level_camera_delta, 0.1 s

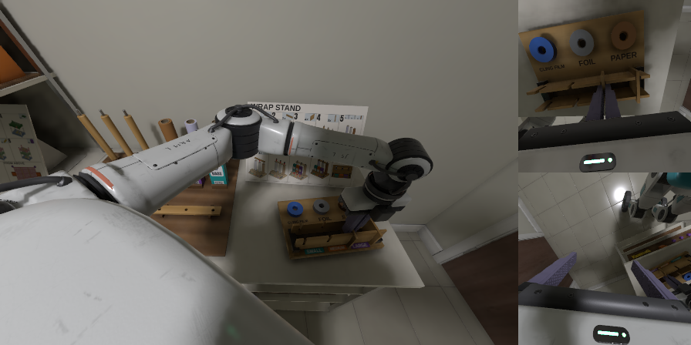R 474 214 -75, 0 100 0, -83 0 56, 128. L 254 457 231, 0 100 1, 99 0 10, 6. Base. Head 34 45. Camera 525, 0 71 71, 100 0 0

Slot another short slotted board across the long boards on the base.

R500500500 L500501500500500500516 B500500500
